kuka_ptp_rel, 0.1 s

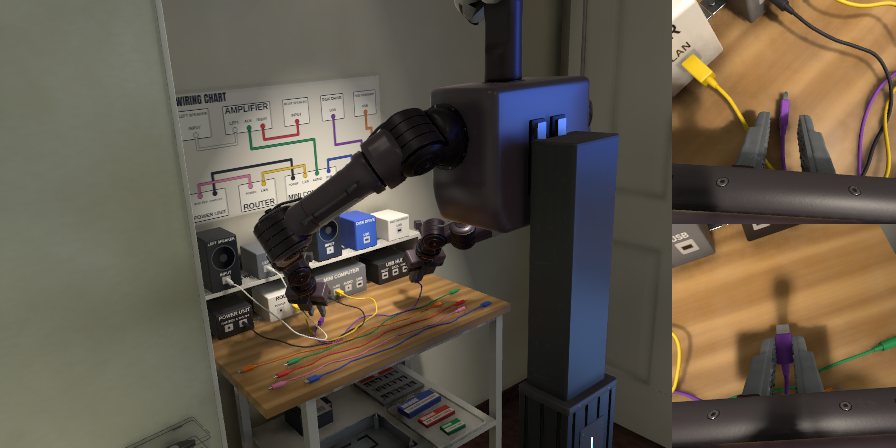R joints 16 35 -60 102 14 -71 65, 490 -138 934, 57 -16 -81, -26 -96 0, 15. L joints 44 44 -73 75 -35 -4 49, 561 171 898, 35 -45 -82, -79 -61 0, 25. Torso joints 916. Base. Camera -699 907 1565, 81 -53 -27, -56 -82 -7

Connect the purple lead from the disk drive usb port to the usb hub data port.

R: GRIP(0.2)
L: PTP_REL {A1 0.06, A2 -1.15, A3 -0.27, A4 -1.08, A5 0.13, A6 0.03, A7 -0.54}
L: GRIP(39.7)
